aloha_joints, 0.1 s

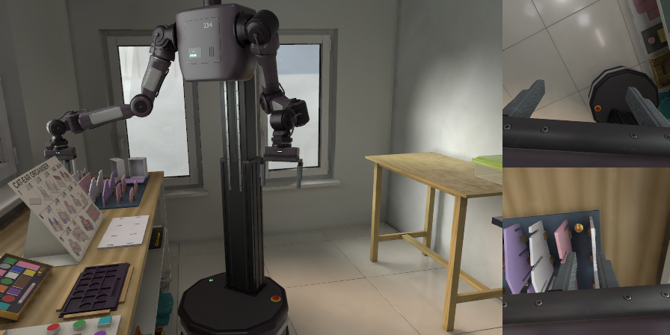R joints 12 19 47 60 -26 -81 -63, 387 -581 889, 0 0 -100, 64 -77 0, 26. L joints -30 -9 43 116 -61 -68 30, 246 369 927, 17 3 -99, 17 -99 0, 110. Torso joints 945. Base. Camera 1304 866 1251, -85 -49 -22, -49 87 -3
[-0.527, -0.149, 0.748, 2.024, -1.071, -1.184, 0.531, 1.00, 0.202, 0.331, 0.815, 1.041, -0.459, -1.406, -1.100, 0.23, 0.945, 0.000, 0.000, 0.000]

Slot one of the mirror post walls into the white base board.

[-0.528, -0.149, 0.749, 2.024, -1.072, -1.182, 0.531, 1.00, 0.221, 0.360, 0.797, 0.983, -0.447, -1.374, -1.107, 0.23, 0.945, 0.000, 0.000, 0.000]
